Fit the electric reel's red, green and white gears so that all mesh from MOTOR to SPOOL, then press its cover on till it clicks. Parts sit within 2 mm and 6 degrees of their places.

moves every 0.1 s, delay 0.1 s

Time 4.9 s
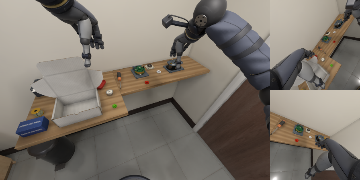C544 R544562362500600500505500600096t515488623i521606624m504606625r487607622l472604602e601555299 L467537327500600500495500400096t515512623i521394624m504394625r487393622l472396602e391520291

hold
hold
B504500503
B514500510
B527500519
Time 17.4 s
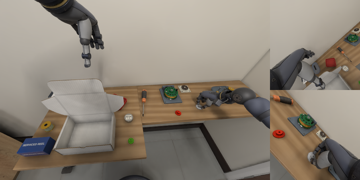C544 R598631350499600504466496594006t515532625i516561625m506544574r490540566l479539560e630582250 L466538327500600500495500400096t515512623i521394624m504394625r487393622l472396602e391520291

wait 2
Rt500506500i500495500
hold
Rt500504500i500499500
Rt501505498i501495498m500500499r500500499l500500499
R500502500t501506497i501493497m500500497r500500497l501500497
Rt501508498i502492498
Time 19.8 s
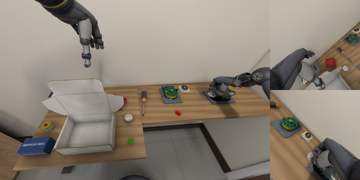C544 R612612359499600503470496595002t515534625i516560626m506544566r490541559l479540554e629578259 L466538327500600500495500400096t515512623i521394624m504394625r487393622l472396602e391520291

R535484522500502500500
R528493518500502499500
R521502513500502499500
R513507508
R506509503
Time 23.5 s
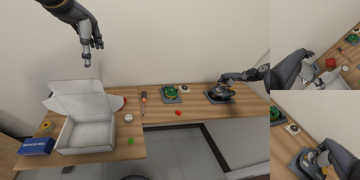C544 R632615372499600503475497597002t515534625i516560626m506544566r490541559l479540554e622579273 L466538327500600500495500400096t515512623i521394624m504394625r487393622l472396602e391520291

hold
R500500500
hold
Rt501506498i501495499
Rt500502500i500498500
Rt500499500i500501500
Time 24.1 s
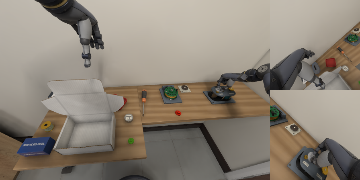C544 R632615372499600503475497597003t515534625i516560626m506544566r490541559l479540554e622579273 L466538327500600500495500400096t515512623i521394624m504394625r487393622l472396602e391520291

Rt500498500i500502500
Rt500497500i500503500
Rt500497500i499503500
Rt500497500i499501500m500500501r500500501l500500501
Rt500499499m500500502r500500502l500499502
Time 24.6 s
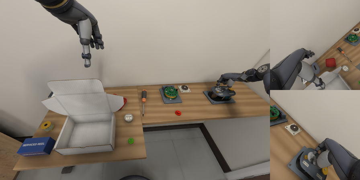C544 R632615372499600503475497597008t515531625i515563626m506544566r490541559l479540554e622579272 L466538327500600500495500400096t515512623i521394624m504394625r487393622l472396602e391520291

Rm500501504l501498503
Rm500501504r500500502l501498503
Ri500500499m500500502r500500502
Rm500500502r500500502l500500502
Rm500500502r500500502
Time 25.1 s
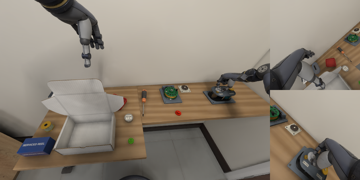C544 R632615372499600503475497597009t515530624i515563626m507545571r490541562l479538557e622579272 L466538327500600500495500400096t515512623i521394624m504394625r487393622l472396602e391520291

Rr500500502
Rm500500501r500500502l500501501
R500499500t500496500i500505500m500499501
R500495500
R499490500m500499501
R498482499
R496477497t500499500e505489497
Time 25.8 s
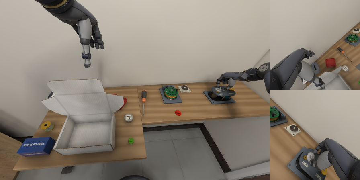C544 R632614372499600503475497597014t515526624i515567625m507544573r490541566l479539559e622579273 L466538327500600500495500400096t515512623i521394624m504394625r487393622l472396602e391520291

R487478493
R476484489500499500500
R464493483
R456500479500499501500
R452507477501498501500
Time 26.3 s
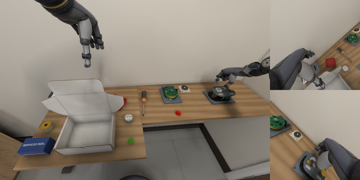C544 R622604367500600503474497596015t515525624i515568625m507544574r490541566l479539559e626576267 L466538327500600500495500400096t515512623i521394624m504394625r487393622l472396602e391520291

R450512477
R450515477500498501500
R451517478500497501500
R452519478500497501500
R452520478500498501500
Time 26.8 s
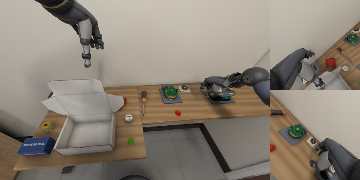C544 R595610355499600505470495595015t515525624i515568625m507544574r490541566l479539559e630579256 L466538327500600500495500400096t515512623i521394624m504394625r487393622l472396602e391520291

R453521478500498500500
R454522478501498500500
R458522480
R464520483500499501500
R473519488
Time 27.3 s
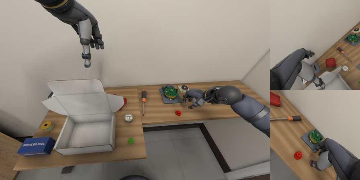C544 R572621344498600506467494594015t515525624i515568625m507544574r490541566l479539559e628585254 L466538327500600500495500400096t515512623i521394624m504394625r487393622l472396602e391520291

R482518492
R491515496
R498511499
R501507500
R501504500
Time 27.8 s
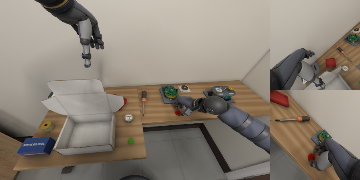C544 R561631339498600506467494594015t515525624i515568625m507544574r490541566l479539559e625591254 L466538327500600500495500400096t515512623i521394624m504394625r487393622l472396602e391520291

R500502500
Re501497501
hold
hold
hold
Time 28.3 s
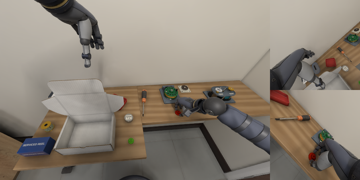C544 R562632339498600506467494594015t515525624i515568625m507544574r490541566l479539559e626590254 L466538327500600500495500400096t515512623i521394624m504394625r487393622l472396602e391520291

hold
hold
Rt500505500i500496500
R501500501
Ri500496500
Rt500504500i500496500
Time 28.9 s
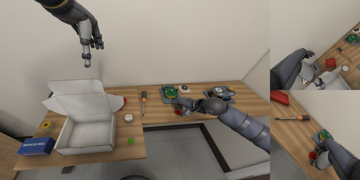C544 R562632339498600506467494594010t515529624i515565625m507543574r490541566l479539559e626590254 L466538327500600500495500400096t515512623i521394624m504394625r487393622l472396602e391520291

Rt500502499i500497499
Rt501506498i501494498m500500498r500500498l500500498
Rt501507498i501493498m500500497r500500497l501500497
Rm500500497
Rm500500497r500500497l501501497
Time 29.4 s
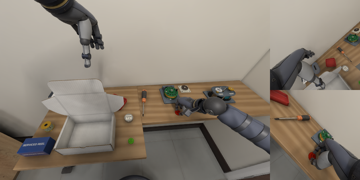C544 R562632339498600506467494594006t515532623i516563625m507544572r490541563l479539557e626590254 L466538327500600500495500400096t515512623i521394624m504394625r487393622l472396602e391520291

Rm500500497r500500497
Rm500500497l500500498
Rm500500497r500500497l500500498
hold
R500499500m500500497r500501497l500501498
R501495500
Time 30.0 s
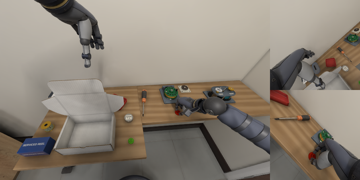C544 R562632339498600505467494594006t515532624i515563625m507544567r491541559l479540553e626590254 L466538327500600500495500400096t515512623i521394624m504394625r487393622l472396602e391520291

R503490501
R509484504m500501498r499501499l500501499
R518480507
R529478511500501500500
R537476515
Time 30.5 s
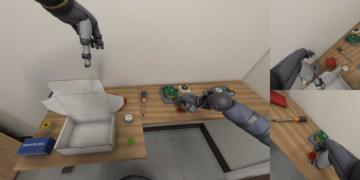C544 R565627340498600506467494594006t515532624i515563625m507544564r490542557l478541551e627587254 L466538327500600500495500400096t515512623i521394624m504394625r487393622l472396602e391520291

R544477517500501500500
R549478519500502500500
R552480520500502500500
R553481520500502500500
R553483520500502499500
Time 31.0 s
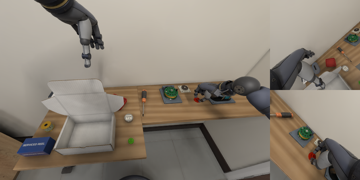C544 R591613350498600505469494595007t515532624i515563625m507545563r490542556l478542551e631578253 L466538327500600500495500400096t515512623i521394624m504394625r487393622l472396602e391520291

R552485521500502499500
R552487521500502500500
R553488520501502500500
R551491519501502499500
R546495518500502499500
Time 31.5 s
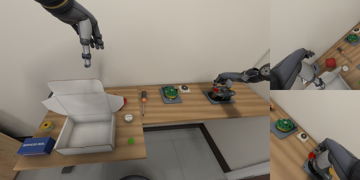C544 R620605362498600506473494596006t515532624i515563625m507545563r490542556l478542551e629577259 L466538327500600500495500400096t515512623i521394624m504394625r487393622l472396602e391520291

R537500515
R527505511
R516509506
R507510502
R502508500
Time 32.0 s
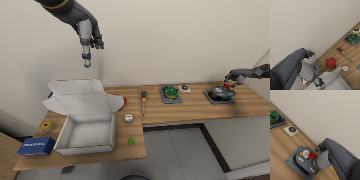C544 R637605369498600506474494596006t515532624i515563625m507545563r490542556l478542551e624576270 L466538327500600500495500400096t515512623i521394624m504394625r487393622l472396602e391520291

R500504500
hold
R499500500
hold
hold
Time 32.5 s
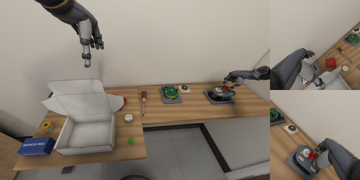C544 R638608369498600506474494597006t515532624i515563625m507545563r490542556l478542551e624577270 L466538327500600500495500400096t515512623i521394624m504394625r487393622l472396602e391520291

hold
R500501500
R500502500
R500503500
R500504500
R500504500
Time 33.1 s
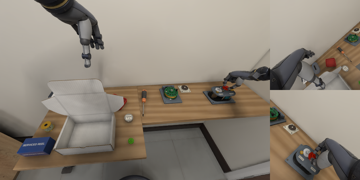C544 R638609369499600506475494597006t515532624i515563625m507545563r490542556l478542551e624577270 L466538327500600500495500400096t515512623i521394624m504394625r487393622l472396602e391520291

hold
R499501500
hold
hold
hold
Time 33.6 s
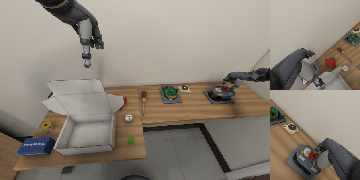C544 R638611369499600506475494597006t515532624i515563625m507545563r490542556l478542551e624577270 L466538327500600500495500400096t515512623i521394624m504394625r487393622l472396602e391520291

R500503499
R500506499
R500507500
R500507500
R500505500
R500503500
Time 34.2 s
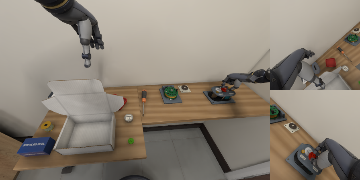C544 R638613369499600506474494597006t515532624i515563625m507545563r490542556l478542551e624579269 L466538327500600500495500400096t515512623i521394624m504394625r487393622l472396602e391520291

R500502500
hold
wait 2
Rt500504499m500500501r500501500
Rt500501500i500498499m500498503r500500503l501499503
Rt500496500i500502500m499500506r500498508l501498507
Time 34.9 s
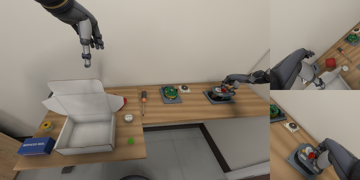C544 R638614369499600506475494597006t515532624i515563625m507545563r490542556l478542551e624579270 L466538327500600500495500400096t515512623i521394624m504394625r487393622l472396602e391520291

Rt500495501i500503501m499499506r500499506l500499505
Rt500495501i500503501r500500502l500499502
Rm500500502r500500502l500500502
Rt500499500m500500502
R500497499t500498500i500502500m500500502r500500502
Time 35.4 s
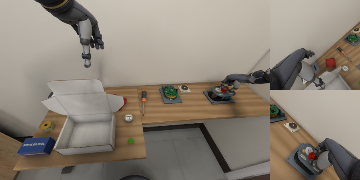C544 R638614369499600506475494597012t515527625i515567626m506543570r490541563l478540557e624579270 L466538327500600500495500400096t515512623i521394624m504394625r487393622l472396602e391520291

R500493499m500500502r500500502l500500501
R497488499m500500502r500499501
R493484497500499500500m500500502
R485484493500497500500l501499501e507494490
R473488487500496500500m500501501
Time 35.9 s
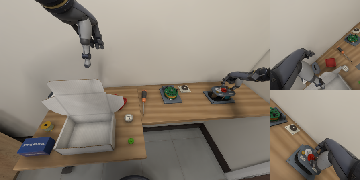C544 R637610368499600506474494596015t515526624i515569626m506543573r490540566l478540559e624578269 L466538327500600500495500400096t515512623i521394624m504394625r487393622l472396602e391520291

R462493481500494500500m500501501
R454497477500492501500
R451499476500490501500
R449501476500487500500
R448502476499485500500
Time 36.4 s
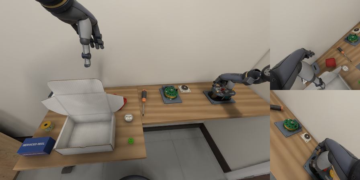C544 R613606357498600506460494591016t515525624i515569626m506544574r490540566l479539560e630577257 L466537327500600500495500400096t515512623i521394624m504394625r487393622l472396602e391520291

R448503475499484501500
R449504475500482501500
R449505476500480501500
R449505476500478501500e498504503
R448506476499476501500
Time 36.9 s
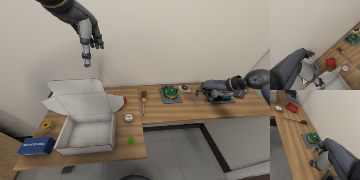C544 R585608343496600505432494573016t515525624i515569626m506544574r490540566l479539560e631578252 L466537327500600500495500400096t515512623i521394624m504394625r487393622l472396602e391520292

R449506476499476500500
R449506476500475500500
R449506476500475501500
R449507476500475501500
R450507476500476500500
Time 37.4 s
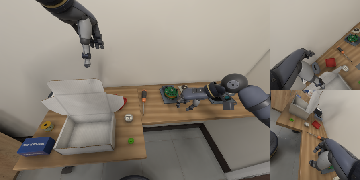C544 R557612330495600502406494534016t515525624i515569626m506544574r490540566l479539560e627584259 L466537327500600500495500400096t515512623i521394624m504394625r487393622l472396602e391520291

R449508476499477500500
R449508476499479501500
R449508476500481501500
R450509475500483500500
R450510475500484500500
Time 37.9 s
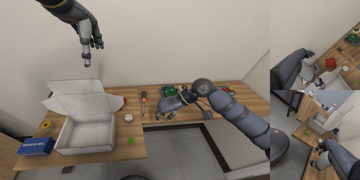C544 R529616316494600500400494494016t515525624i515569626m506544574r490540566l479539560e615593273 L466537327500600500495500400096t515512623i521394624m504394625r487393622l472396602e391520291

R450511476500486500500
R450511476500489501500
R452512477500491501500
R457513479500493500500
R465514484500495500500
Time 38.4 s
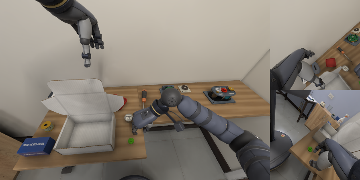C544 R502623303495600498404494471016t515525624i515569626m506544574r490540566l479539560e597602284 L466537327500600500495500400096t515512623i521394624m504394625r487393622l472396602e391520291

R476516489500496501500
R487516493
R495514497
R499510499
R501505500500500500500
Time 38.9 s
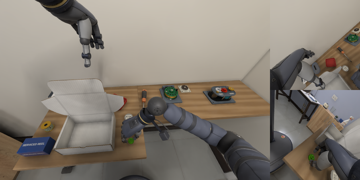C544 R492630298494600498406494467016t515525624i515569626m506544574r490540566l479539560e588608286 L466537327500600500495500400096t515512623i521394624m504394625r487393622l472396602e391520291

R501502500
R500501500
hold
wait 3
R500500501t500505500i500494500
R501500501
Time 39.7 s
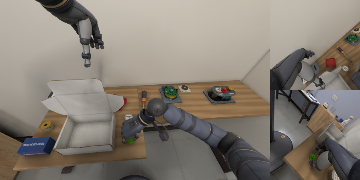C544 R492632298494600498406494467016t515525624i515569626m506544574r490540566l479539560e588608285 L466537327500600500495500400096t515512623i521394624m504394625r487393622l472396602e391520291

R501500501t500505500i500493500
Rt500505500i500493500
Rt500505500i501493500
Rt500499500
Rt500504499i501494498l500500499
